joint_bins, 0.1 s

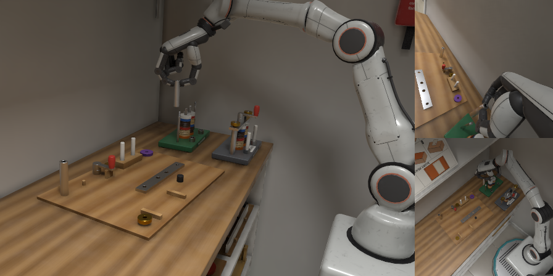R joints 13 21 65 5 81 -73, 722 -33 1072, 1 1 -100, 84 55 1, 3, tips 24 48 154, 26 82 157, 9 64 89, -15 60 80, -31 60 72. Torso joints 363. Base. Camera 168 930 1276, 39 -87 -31, -90 -43 9

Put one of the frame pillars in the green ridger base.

130 128 128 129 128 125 0 128 128 128 128 128 128 128 128 128 128 128 128 128 128 128 128 128 128 128
